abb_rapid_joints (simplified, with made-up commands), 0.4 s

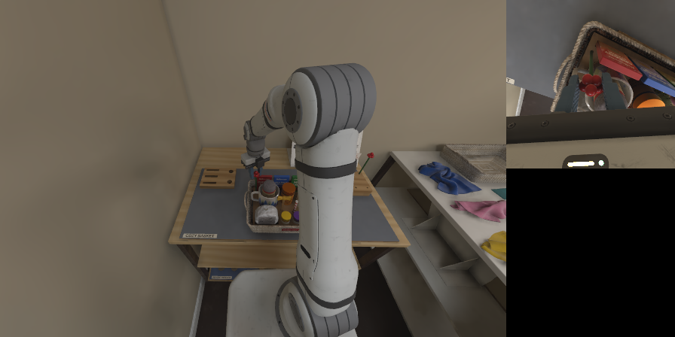R joints -15 20 111 -1 49 -12, 521 120 207, 0 -1 -100, 46 -89 1, 30. Torso joints 553. Base. Camera 6 147 748, 71 -2 -70, -3 -100 0
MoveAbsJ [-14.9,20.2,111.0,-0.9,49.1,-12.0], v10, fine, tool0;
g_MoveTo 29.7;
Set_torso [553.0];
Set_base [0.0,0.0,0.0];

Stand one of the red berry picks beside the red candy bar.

MoveAbsJ [-14.6,20.4,111.2,-0.3,48.7,-12.6], v10, fine, tool0;
g_MoveTo 39.7;
